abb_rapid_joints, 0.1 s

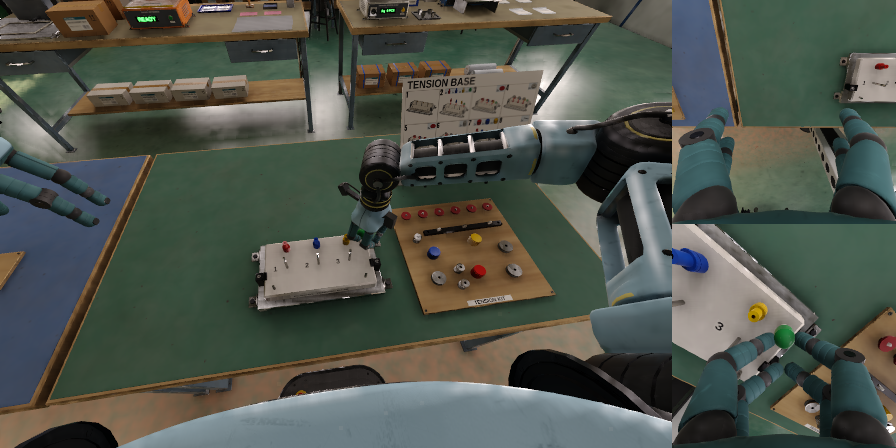R joints 97 39 -111 110 -90 73 -60, 426 -125 74, -1 -1 -100, 65 -76 0, 17, tips 18 -16 130, 19 17 131, -19 8 128, -19 -8 128. L joints 109 80 -80 113 -75 115 -54, 379 363 310, 0 0 -100, 0 -100 0, 112, tips 19 66 131, 19 -66 131, -19 -66 131, -19 66 131. Torso joints 688. Base. Camera 126 -7 569, 57 -8 -82, -13 -99 0
T_ROB_R: MoveAbsJ [97.4,39.1,-111.4,110.2,-90.1,72.6,-60.3], vmax, fine, tool0;
T_ROB_R: g_MoveTo 16.7;
T_ROB_R: Set_thumb [18.3,-15.6,130.5];
T_ROB_R: Set_index [18.6,17.3,130.7];
T_ROB_R: Set_middle [-18.6,8.1,127.8];
T_ROB_R: Set_ring [-18.6,-8.4,127.7];
T_ROB_L: MoveAbsJ [108.9,79.8,-79.9,112.7,-74.9,115.0,-53.5], vmax, fine, tool0;
T_ROB_L: g_MoveTo 111.7;
T_ROB_L: Set_thumb [18.6,66.1,131.0];
T_ROB_L: Set_index [18.6,-66.1,131.0];
T_ROB_L: Set_middle [-18.6,-66.1,131.0];
T_ROB_L: Set_ring [-18.6,66.1,131.0];
Set_torso [687.5];
Set_base [0.0,0.0,0.0];

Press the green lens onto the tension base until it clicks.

T_ROB_R: MoveAbsJ [96.9,38.9,-111.6,110.1,-90.7,71.9,-60.2], vmax, fine, tool0;
T_ROB_R: g_MoveTo 2.0;
T_ROB_R: Set_thumb [18.3,-10.1,128.6];
T_ROB_R: Set_index [18.6,6.8,127.0];
T_ROB_R: Set_middle [-18.6,8.6,127.3];
T_ROB_R: Set_ring [-18.6,-8.1,127.2];
T_ROB_L: MoveAbsJ [108.9,79.9,-79.9,112.6,-74.9,114.9,-53.6], vmax, fine, tool0;
Set_base [-0.1,-0.2,0.0];
